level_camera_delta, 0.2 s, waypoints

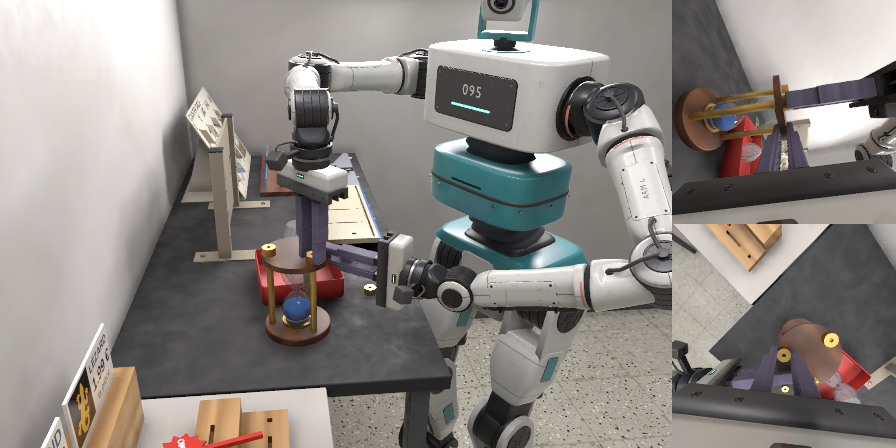R -41 462 878, -1 100 0, -70 -1 71, 24. L -19 484 924, -87 0 50, 0 -100 0, 10. Base. Camera 645, 0 42 91, 100 0 0

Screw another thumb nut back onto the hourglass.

R500500500500500500510 L500500500500500501491 B500500500
